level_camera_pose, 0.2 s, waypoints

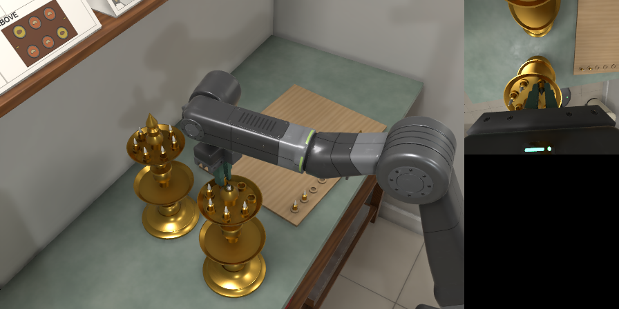R -52 807 721, 0 100 0, 64 0 77, 12. Base. Camera 1912, -3 72 70, 100 4 0
R487702430500600500564500577012 B500500500

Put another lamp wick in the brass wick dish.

R487703430500600500564500577000
